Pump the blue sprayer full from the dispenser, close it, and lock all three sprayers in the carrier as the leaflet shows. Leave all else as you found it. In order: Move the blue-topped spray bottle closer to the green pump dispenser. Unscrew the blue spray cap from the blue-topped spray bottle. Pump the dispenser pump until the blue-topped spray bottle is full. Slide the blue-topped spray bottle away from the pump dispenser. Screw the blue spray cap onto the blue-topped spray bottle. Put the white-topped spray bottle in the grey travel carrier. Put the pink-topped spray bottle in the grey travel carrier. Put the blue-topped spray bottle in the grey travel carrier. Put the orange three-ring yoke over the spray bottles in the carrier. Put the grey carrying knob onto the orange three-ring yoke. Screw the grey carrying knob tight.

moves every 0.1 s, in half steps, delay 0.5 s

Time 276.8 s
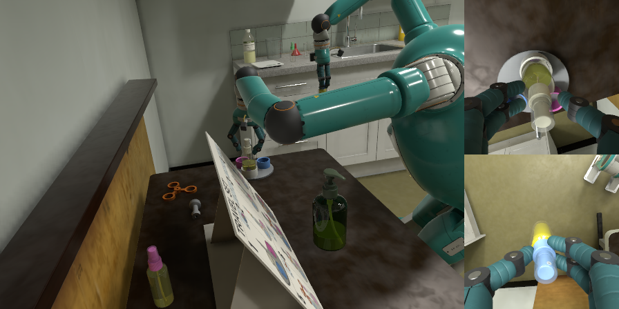C524 R585583593506599510500510400014t500485644i512515646m488516645e649494596 L502607507493598517403489522036t500527645i512474646m488474646e523562425

L496446501
L486436495t500501500i500499500m500499500
L473434488498502501500
L454446480497504502500t500503500i500497500m500497500
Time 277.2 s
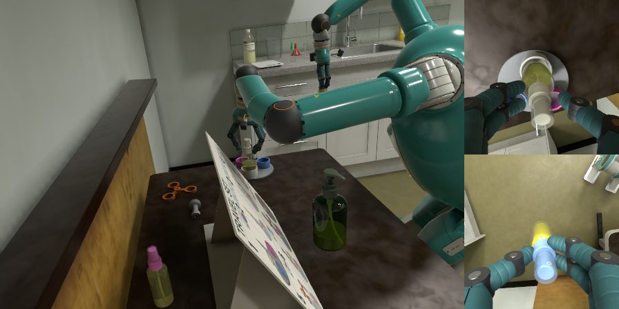C524 R585583593506599510500510400014t500485644i512515646m488516645e649494596 L502605507493598517403489523036t500527645i512474646m488474646e523561425

L434458470495504504500i500498500
L422468461495506504500
L420474455495506504500
L421480450494506505500
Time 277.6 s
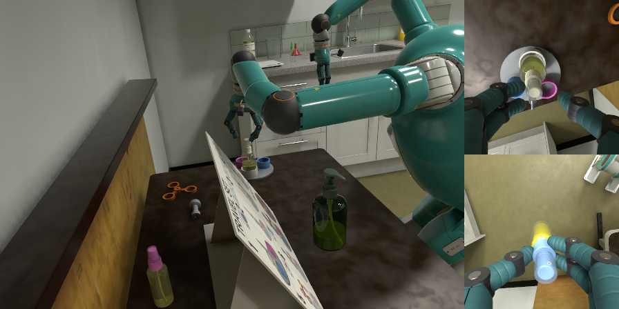C524 R586583593506599510500510400014t500485644i512515646m488516645e649494596 L499592506492598517403489523037t500528645i512473646m488474646e522555427

L425484444494508505500
L430486438494508505500
L436488433494506505500
L442490428494506505500
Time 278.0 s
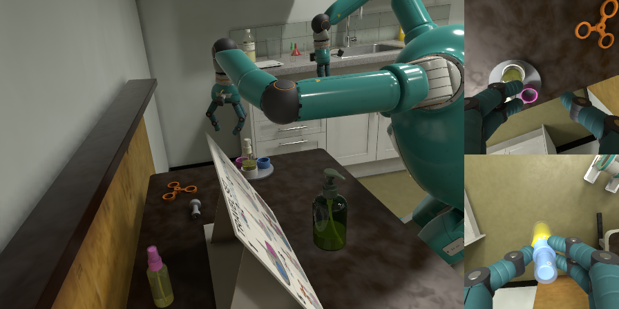C524 R585583593506599510500510400014t500485644i512515646m488516645e649494596 L483584498491599514405487528042t500530645i512471646m488471646e522550427

L447494425494506505500
L454496420494506505500
L457496412494506505500
L462500408494506505500
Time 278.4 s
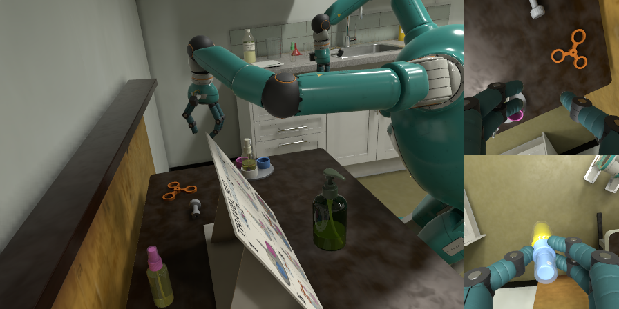C524 R585583593506599510500510400014t500485644i512515646m488516645e649494596 L468581485489599510407486533042t500530645i512471646m488471646e522547426

L467502402494506505500
L472504398494508502500
L477506391494508502500
L484510387494506505500
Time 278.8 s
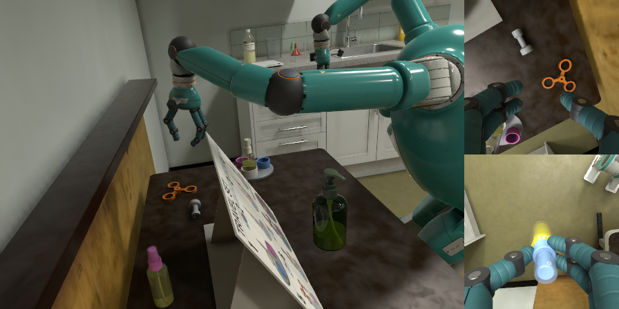C524 R585583593506599510500510400014t500485644i512515646m488516645e649494596 L457580468486599506409485538042t500530645i512471646m488471646e523545421

L489512380494506505500
L494512376492506503500
L498514373494506502500
L503518366494506502500
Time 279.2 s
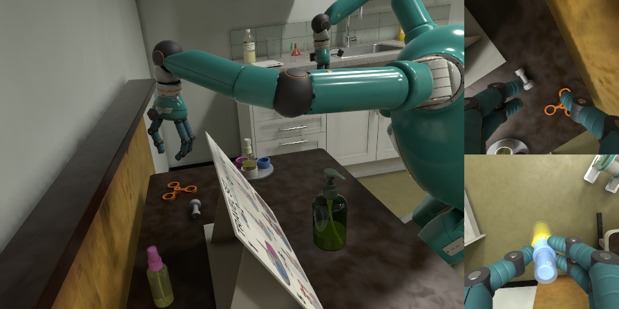C524 R585583593506599510500510400014t500485644i512515646m488516645e649494596 L451581446484599503412485544042t500530645i512471646m488471646e526544413

L510520361492508503500
L514522363492508503500
L515520378494506502500
L513516402496504501500
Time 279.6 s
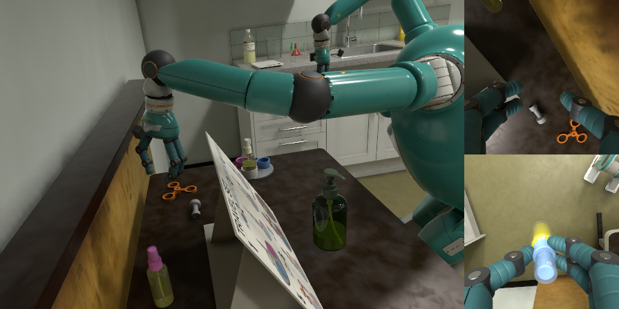C524 R585583593506599510500510400014t500485644i512515646m488516645e649494596 L449584419482598499414484549042t500530645i512471646m488471646e531544401

L509510433
L505506461498502501500
L502502483498500501500
hold
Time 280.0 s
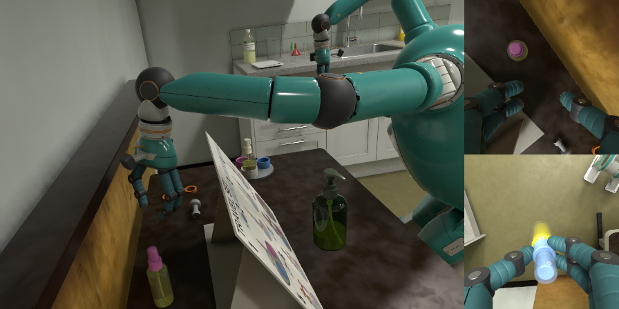C524 R586583593506599510500510400014t500485644i512515646m488516645e649494596 L452589390479598496417485554042t500530645i512471646m488471646e538543391

hold
hold
L494508502t500499500i500501500m500501500
L490516503t500495499i500504499m500504499
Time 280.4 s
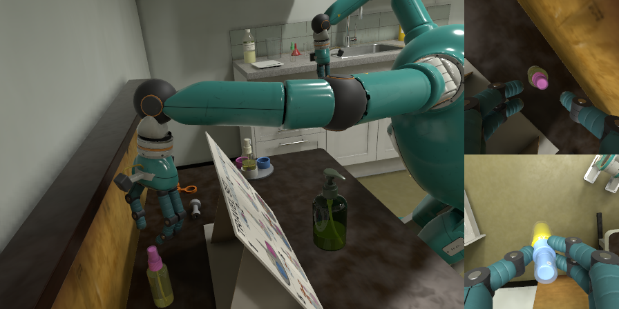C524 R585583593506599510500510400014t500485644i512515646m488516645e649494596 L453590380479598495418485555042t500530645i512471646m488471646e540543389

L486528505t500498500i500501500m500501500
L486538505t500495499i500504499m500504499
L491544502t500499500i500500501m500500501
L497546500t500495499i500504499m500504499
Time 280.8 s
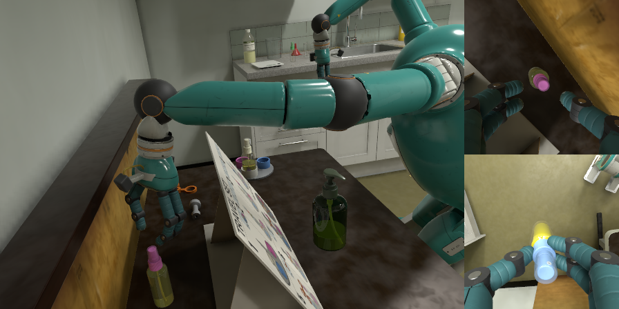C524 R586583593506599510500510400014t500485644i512515646m488516645e649494596 L453591380479598494418485555042t500530645i512471646m488471646e539543389

L499546498t500500501i500500501m500500501
L500542500t500495499i500504499m500504499
L500532500t500502501i500500501m500500501
L500520500
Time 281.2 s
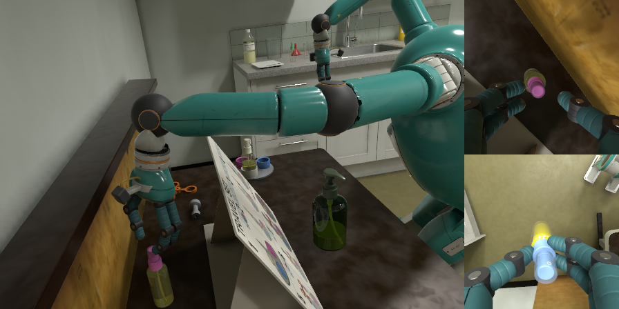C524 R585583593506599510500510400014t500485644i512515646m488516645e649494596 L450598381479598494418485555035t500526645i512474646m488474646e537547392

L500510500
Li500499500
hold
Lt500496500i500505500m500505500
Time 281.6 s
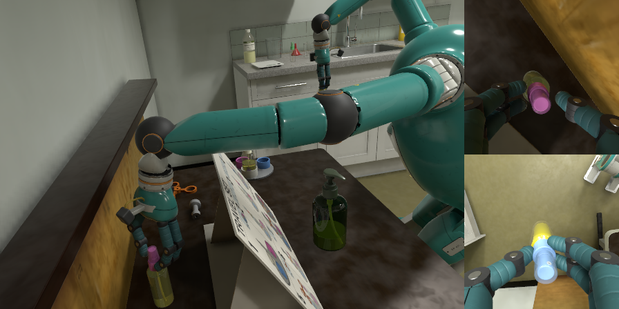C524 R585583593506599510500510400014t500485644i512515646m488516645e649494596 L450607381479598494418485555030t500523645i512476646m488476646e537551391

Lt500488500i500512500m500512500
Lt500497499i500503499m500503499
Lt500498500i500502500m500501500
Lt500498499i500502499m500503499
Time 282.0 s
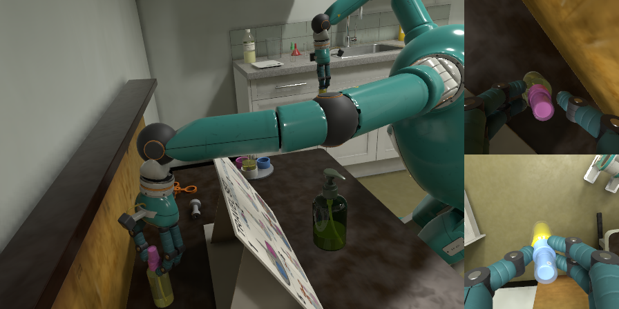C524 R585583593506599510500510400014t500485644i512515646m488516645e649494596 L450609381479598494418485555034t500526645i512475647m488475647e537551391

Lt500492498i500506499m500507499
Lt500487496i500510497m500511497
Lt500486495i500510497m500512496
hold
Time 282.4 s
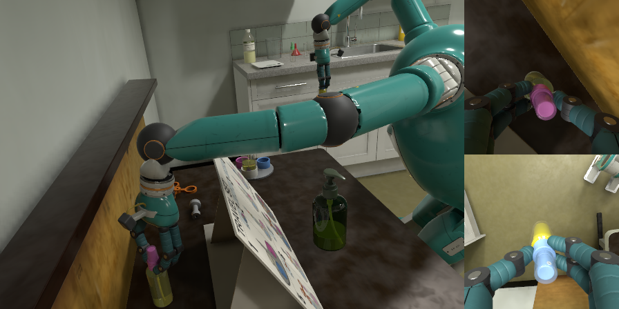C524 R585583593506599510500510400014t500485644i512515646m488516645e649494596 L450609381479598494418485555023t500521645i512481646m488481647e537551391

hold
Li500510497
L498500501
L501490502
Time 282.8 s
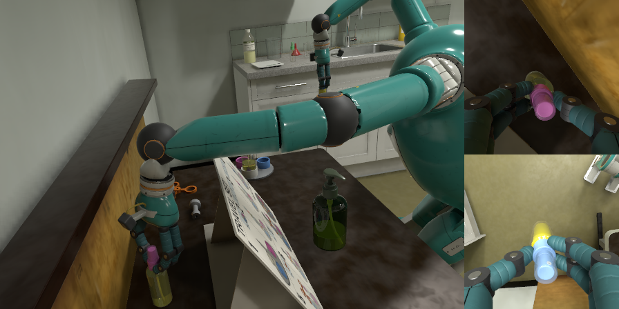C524 R586583593506599510500510400014t500485644i512515646m488516645e649494596 L450608381479598494418485555018t500518645i512483646m488482647e537551391

L504476502t500490496i500508497m500509497
L510452503t500493497i500508497m500505498
L513432507500502500500
L514428525500508500500t500491497i500509497m500506498
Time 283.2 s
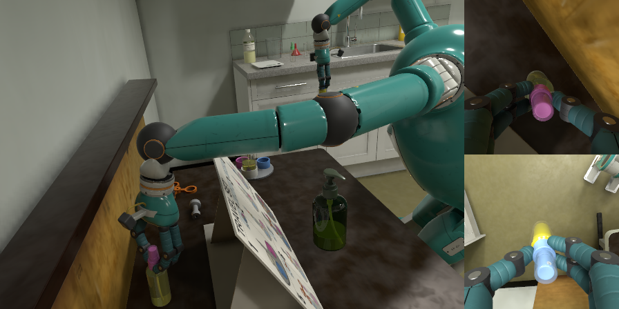C524 R586583593506599510500510400014t500485644i512515646m488516645e649494596 L450608381479598494418486555018t500518645i512483646m488483646e537551391

L510436546500514497500t500489496i500510497m500507498
L504448570499522496500t500488496m500508498
L498460592499530496500i500511496
L497468605499534496500m500508497
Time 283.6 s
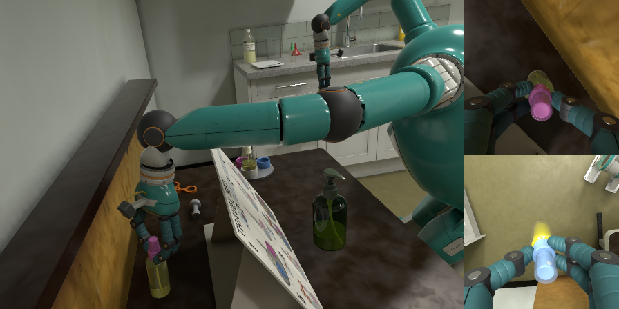C524 R585583593506599510500510400014t500485644i512515646m488516645e649494596 L452599382479598494418485555017t500518645i512483646m488484646e539546389

L500472611499538496500
L501474610499538496500
L505476612501538494500
L508478610501538494500
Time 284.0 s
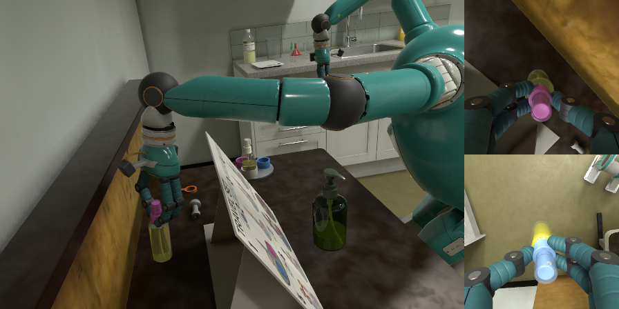C524 R585583593506599510500510400014t500485644i512515646m488516645e649494596 L453587396480598497427487568016t500517645i512483647m488484646e538543391

L513478609499538496500
L517480608500536497500
L522482607502536496500
L525482605502538496500e485490539
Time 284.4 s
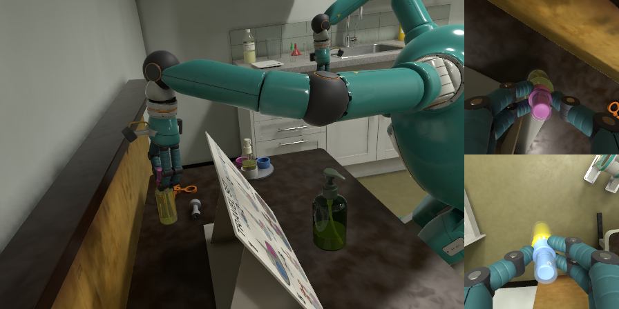C524 R585583593506599510500510400014t500485644i512515646m488516645e649494596 L453581420483599502449490585016t500517645i512483647m488484646e533543398

L527482605502538499500e486492538
L533484608502538499500
L535486604503538498500
L537486605504538499500
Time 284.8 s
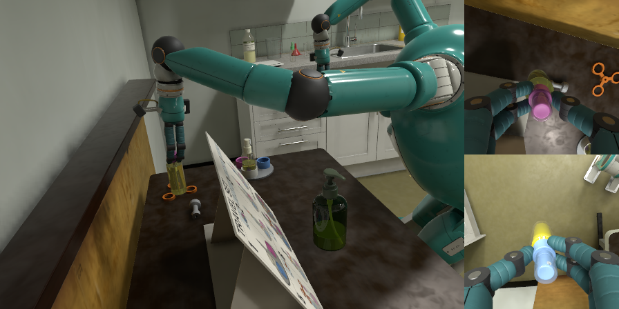C524 R585583593506599510500510400014t500485644i512515646m488516645e649494596 L457577444487599506475491596016t500517645i512483647m488484646e528543408

L542490604503538500500
L545490602503536500500
L549490601504536499500
L553492603506538501500
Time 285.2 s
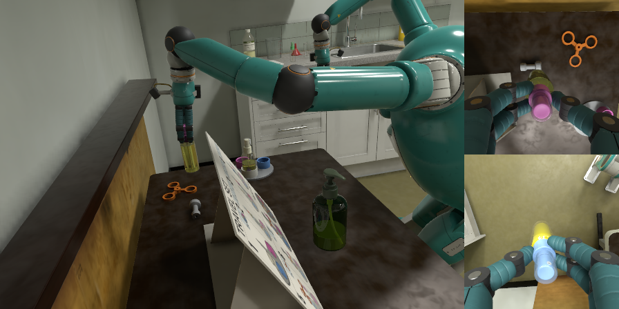C524 R586583593506599510500510400014t500485644i512515646m488516645e650494596 L464574467490599510503490599016t500517645i512483647m488484646e525542417

L557494600504538502500
L561496599504538502500
L563496598506536501500
L563498593506534501500
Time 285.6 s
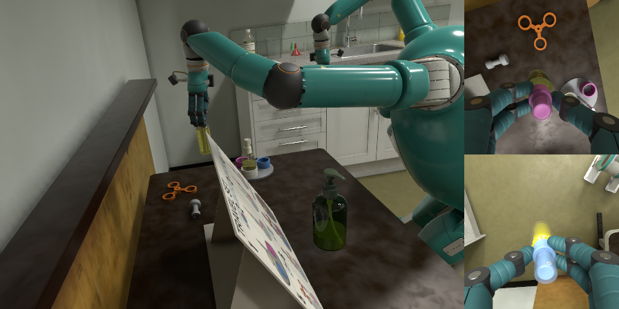C524 R585583593506599510500510400014t500485644i512515646m488516645e650494596 L474571489493599515530488595016t500517645i512483647m488484646e522542427

L558498582504532502500
L543498560504524502500
L529498538504514502500
L513500517503506500500
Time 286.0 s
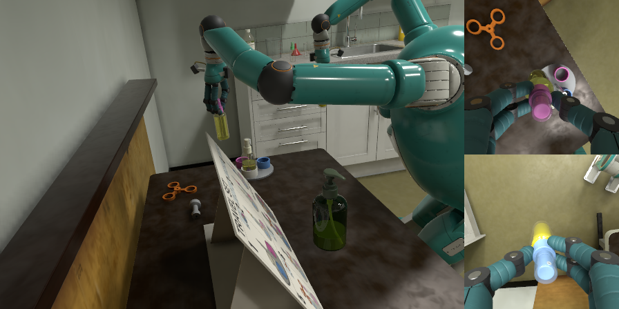C524 R585583593506599510500510400014t500485644i512515646m488516645e650494596 L487570511497598519556486582016t500517645i512483647m488484646e521543439

L504500505500502500500
hold
hold
L500516500497500502500
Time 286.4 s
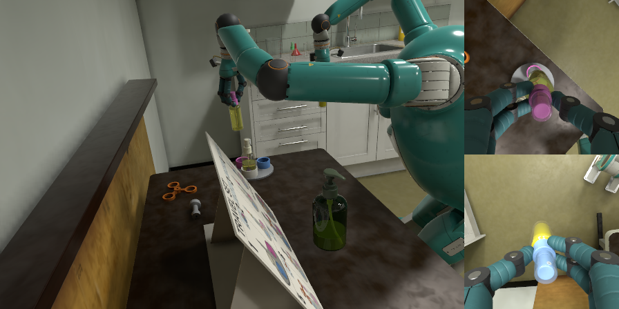C524 R585583593506599510500510400014t500485644i512515646m488516645e650494596 L497570525499598522570485570016t500517645i512483647m488484646e521543447

L502536499492500503500
L503562500489502506500
L503582500488502507500
L502590499
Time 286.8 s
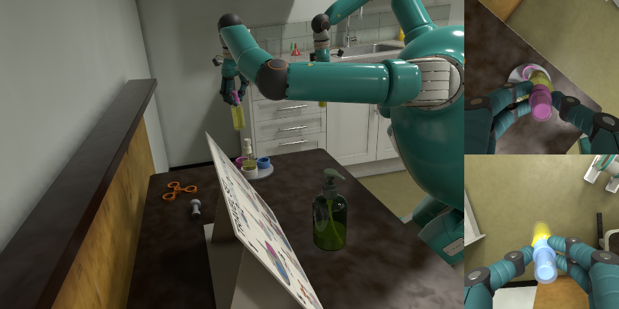C524 R585583593506599510500510400014t500485644i512515646m488516645e650494596 L497570525499598522570485569016t500517645i512483647m488484646e521543448

L502582499497500502500i500512495m500507498
L500562497
L502542499
L500520500
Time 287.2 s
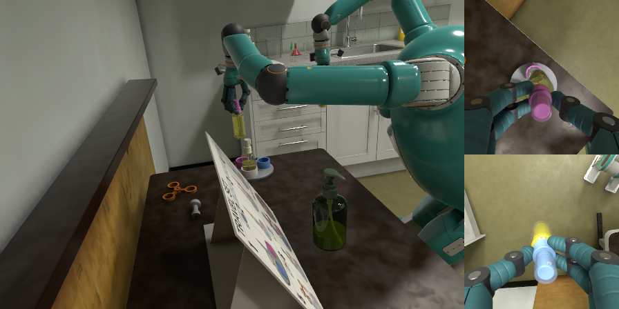C524 R585583593506599510500510400014t500485644i512515646m488516645e650494596 L497583525495599515571493570016t500517645i512483647m488484646e521548448

hold
hold
hold
L500500500
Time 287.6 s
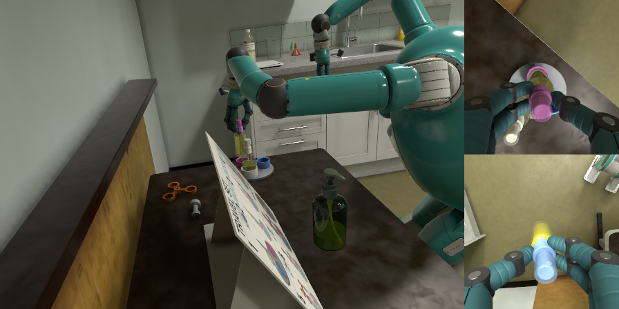C524 R585583593506599510500510400014t500485644i512515646m488516645e650494596 L498597525494599513571495570016t500517645i512483646m488484646e521555446

L500502500499500498500
L500506500
L500510500499500498500
L500512500499500498500
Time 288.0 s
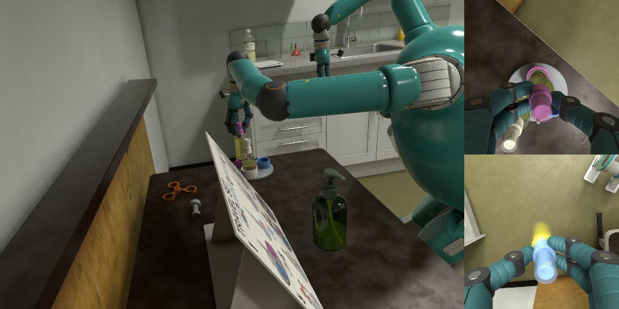C524 R585583593506599510500510400014t500485644i512515646m488516645e650494596 L498598525494599514571495570016t500517645i512483646m488484646e521555446

L500510500499500498500
L500510500
L500512500
L500512500
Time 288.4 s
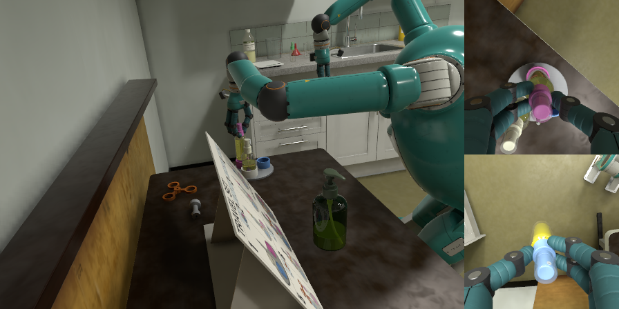C524 R585583593506599510500510400014t500485644i512515646m488516645e650494596 L498599525495599513571494570016t500517645i512483646m488484646e521556447

L500512500
L500510500
L500510500
L500510500
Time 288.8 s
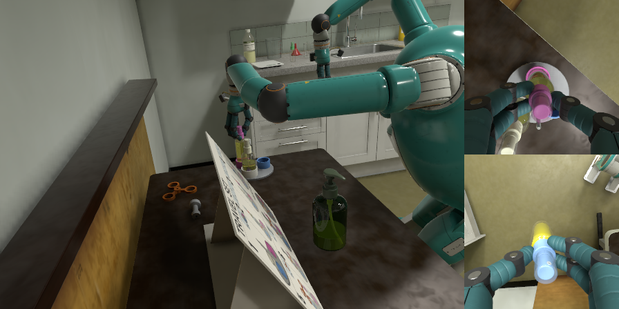C524 R585583593506599510500510400014t500485644i512515646m488516645e650494596 L497601525496599512571494570016t500517645i512483646m488484646e521557447

L500512500
L500510500
L500506500
hold
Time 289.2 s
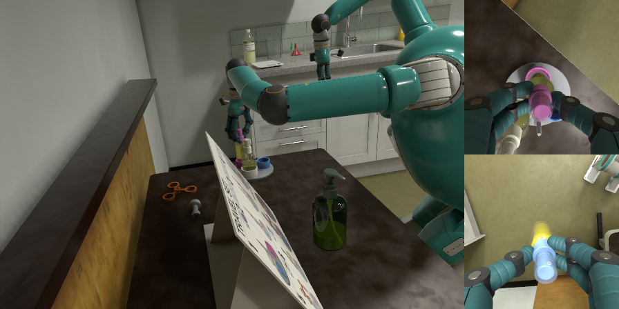C524 R585583593506599510500510400014t500485644i512515646m488516645e650494596 L497604525496599512571494570016t500517645i512483646m488484646e521558447

L502502499499500498500
hold
L500504500t500491497i500509496m500506498
R504498502500504500500 Lt500497499i500504499m500502499
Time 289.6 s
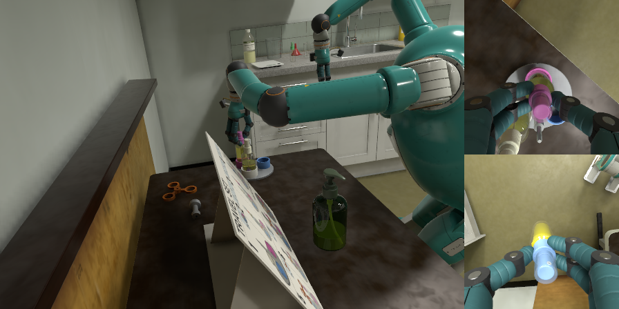C524 R585583593506599510500510400014t500485644i512515646m488516645e650494596 L497606525496599512571494570016t500517645i512483646m488484646e521559447

R508496504498508501500e511504511 Lt500501500i500499500m500499500
R514492509498516501500e524514525 L500502500t500502500i500498500m500498500
R521490514500522503500e534522532 L500498500t500503500i500497500m500497500
R529488518498528504500e542522528 L500484500t500504500i500496500m500496500
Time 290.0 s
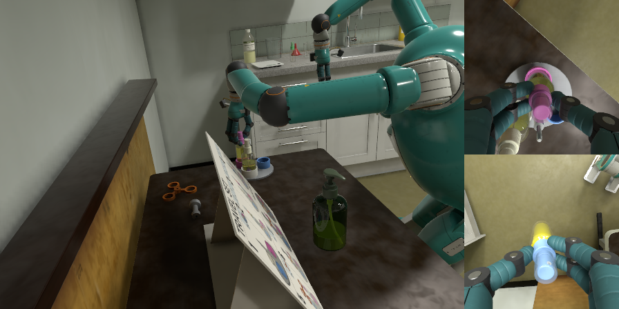C524 R586583593506599510500510400014t500485644i512515646m488516645e650494596 L497606525496599512571494570016t500517645i512483646m488484646e521559447

R533484520498532504500e549518521 L500462500t500507500i500492500m500491500
R536484520498536504500 L502438499i500494500
R536484520498536504500 L506422495m500495500
R535482523498536504500 L516412485
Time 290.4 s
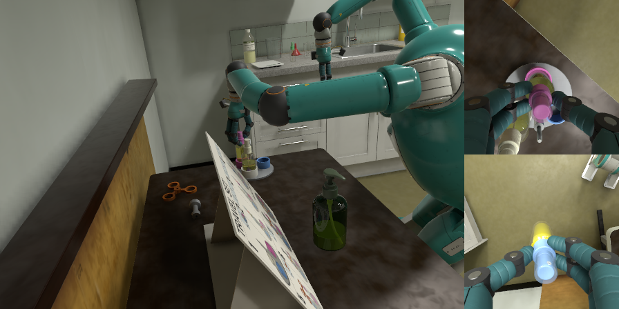C524 R589582595506599508489509401014t500485644i512515646m488516645e654497601 L497606525497599512571494570021t500520645i512481646m488483646e521559447

R535484523497534502500 L531416471
R536484520497534502500 L544420459e500452457
R536484520498536504500 L552422450e503448448
R536484520498536504500 L555424447e507440444
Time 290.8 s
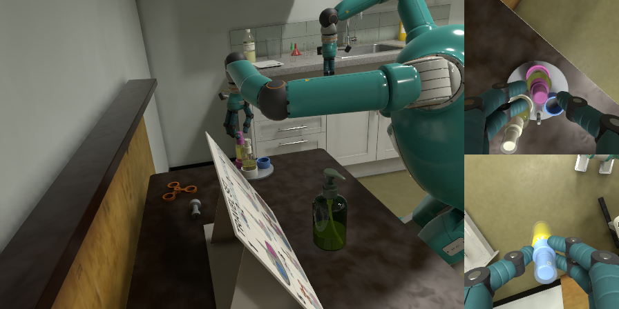C524 R596578599504600505464506407014t500485644i512515646m488516645e665502605 L498594525496599512571494570034t500526645i512474646m488475646e521553447

R536484520497534502500e541508494 L554428451e511442451
R533486517498530501500e537492482 L541446461e511454461
R528488517500526503500e531486478 L528464474e511462471
R519490511500520503500e522490483 L513484485e506478485
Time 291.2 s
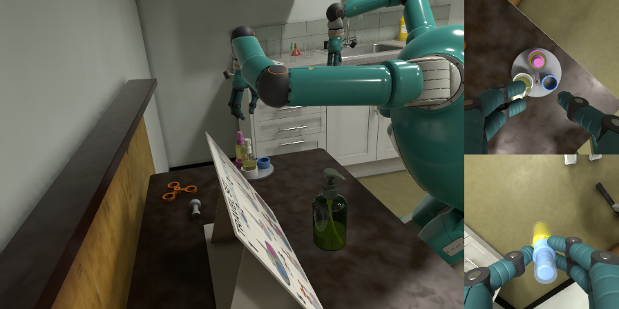C524 R603575604502600502441503419014t500485644i512515646m488516645e676509609 L507576516496599512571495570035t500527645i512474646m488475646e521543439

R512492509500514500500 Le504488495
hold
R501498502500502500500
hold
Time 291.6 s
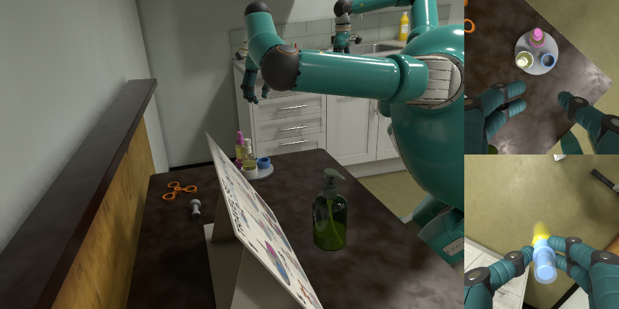C524 R610572608501600500424501435014t500485644i512515646m488516645e684508606 L516565508496599512571495570035t500527645i512474646m488475646e523532431

R502500499
hold
hold
B500499504
